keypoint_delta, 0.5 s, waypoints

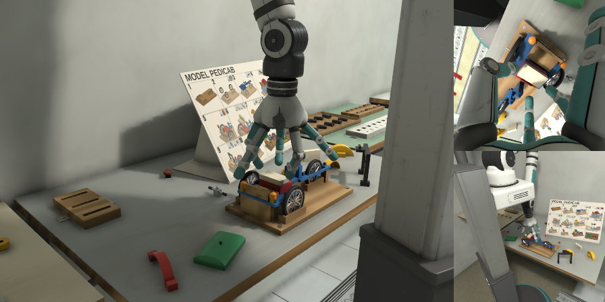R 105 285 761, -1 100 1, -45 -1 89, 65, tips 0 -41 147, 112 -36 129, 24 33 147, -24 32 147, -113 -37 129. Base. Camera 388, 0 31 95, 100 0 0

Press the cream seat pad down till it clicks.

R491500495483499531516500467t500519500i500500501m489484500r511484500l501500500 B500500500
